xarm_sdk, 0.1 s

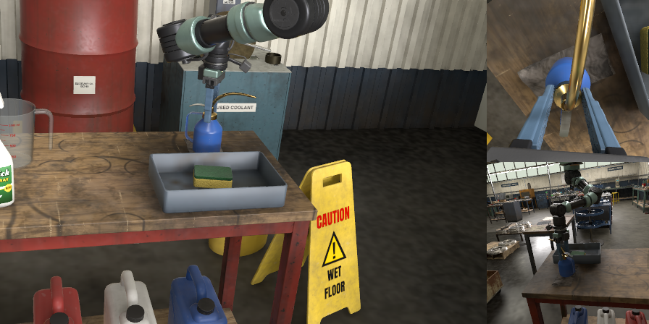R 539 -5 115, 0 0 -100, -84 54 0, 39. Camera -1005 468 731, 85 -32 -42, -30 -95 12
arm.set_servo_cartesian([538.9, -5.5, 114.8, -179.9, 0.0, -122.5])
arm.set_gripper_position(415)

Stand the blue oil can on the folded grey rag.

arm.set_servo_cartesian([538.9, -5.5, 108.8, -179.9, 0.0, -122.4])
arm.set_gripper_position(0)
